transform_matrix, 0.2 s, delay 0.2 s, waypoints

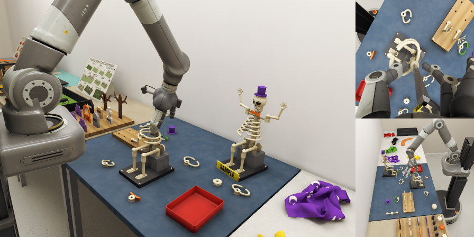R 497 107 201, -14 24 -96, 76 65 5, 36, tips 0 -31 175, 30 124 157, 0 29 178, -30 122 159. Base. Camera -13 -755 636, 54 76 -37, 82 -56 5
matrix: -0.640 0.756 -0.138 0.497 0.719 0.653 0.239 0.107 0.271 0.054 -0.961 0.201; gripper: 0.036; thumb: 0.000 -0.031 0.175; index: 0.030 0.124 0.157; middle: 0.000 0.029 0.178; ring: -0.030 0.122 0.159
base: 0.000 0.000 0.000

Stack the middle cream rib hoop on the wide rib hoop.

matrix: -0.635 0.760 -0.139 0.544 0.725 0.648 0.233 0.099 0.267 0.047 -0.962 0.223; ring: -0.030 0.125 0.157
